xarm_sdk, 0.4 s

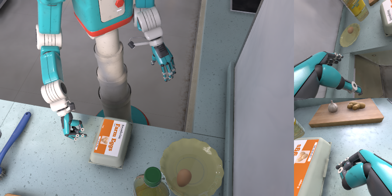R 305 -259 847, 56 58 -59, 40 -82 -42, 0, tips 14 29 53, 12 30 82, 4 29 49, -6 26 44, -15 26 40. L 298 30 964, 0 0 -100, -100 0 0, 63, tips 10 8 81, 14 -69 82, 3 -70 83, -8 -70 80, -19 -69 68. Camera 730 -324 1626, -46 33 -83, 56 83 2
right.set_servo_cartesian([304.9, -258.8, 847.0, -144.8, -43.3, 0.0])
right.set_gripper_position(0)
right.move_thumb(14.0, 29.1, 52.9)
right.move_index(11.8, 29.9, 81.6)
right.move_middle(4.3, 29.0, 49.0)
right.move_ring(-6.4, 26.3, 43.8)
right.move_little(-14.7, 25.7, 39.6)
left.set_servo_cartesian([298.0, 30.0, 963.7, 179.8, 0.1, -89.9])
left.set_gripper_position(850)
left.move_thumb(9.9, 7.6, 81.3)
left.move_index(13.9, -69.4, 82.1)
left.move_middle(2.7, -69.8, 82.7)
left.move_ring(-8.3, -70.3, 80.2)
left.move_little(-18.6, -68.6, 67.6)

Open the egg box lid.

right.set_servo_cartesian([320.4, -243.0, 834.3, -144.9, -43.3, 0.1])
right.move_thumb(13.4, 29.7, 53.0)
right.move_index(11.4, 32.1, 82.0)
right.move_ring(-6.6, 26.6, 44.1)
right.move_little(-14.2, 25.9, 39.3)
left.set_servo_cartesian([298.1, 29.9, 963.7, 179.9, 0.1, -89.9])
